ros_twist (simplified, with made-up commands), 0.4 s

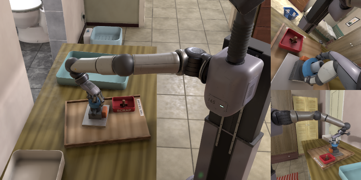R 314 -504 101, 0 -1 -100, -22 97 -1, 52, tips 12 7 105, 21 72 105, 5 73 105, -9 35 48. Base. Camera 1028 412 1070, -58 -54 -62, -69 73 1

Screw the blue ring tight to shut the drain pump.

twist: {linear: {x: 0.000, y: -0.001, z: -0.003}, angular: {x: 0.01, y: -0.01, z: -1.95}}
gripper: {position: 0.037}
thumb: {thumb_x: 0.000, thumb_y: 0.000, thumb_z: 0.000}
index: {index_x: 0.000, index_y: 0.000, index_z: 0.000}
middle: {middle_x: 0.000, middle_y: 0.000, middle_z: 0.000}
ring: {ring_x: 0.000, ring_y: 0.000, ring_z: 0.000}
cmd_vel: {linear: {x: 0.000, y: 0.000}, angular: {z: 0.000}}
